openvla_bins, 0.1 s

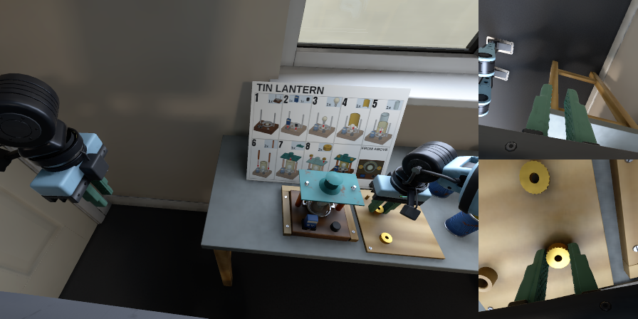R 395 137 609, 0 64 77, -99 -12 10, 25. L -273 72 431, -1 64 77, 3 -77 64, 17. Base. Head 6 50. Camera 582, 0 -64 -77

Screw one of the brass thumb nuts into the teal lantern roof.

128 124 123 128 128 128 35 128 128 128 128 128 128 39 128 128 128 128 128
